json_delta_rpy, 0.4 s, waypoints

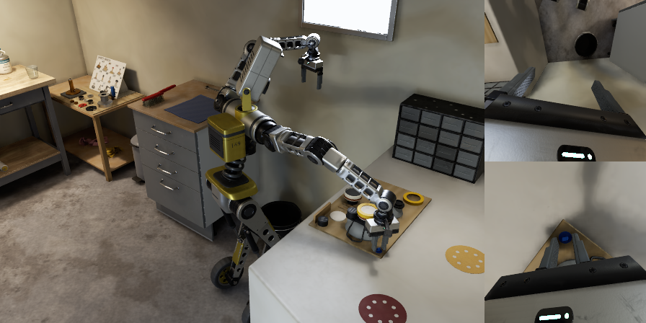R 161 -739 29, 0 0 -100, -93 36 0, 27. L 444 47 372, 0 0 -100, 0 100 0, 110. Base. Camera -898 -1607 1160, 43 75 -50, 86 -51 -4

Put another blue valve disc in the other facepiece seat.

{"right": {"position": {"x": 0.0, "y": 0.0, "z": 3.9}, "grip": 0.08}}
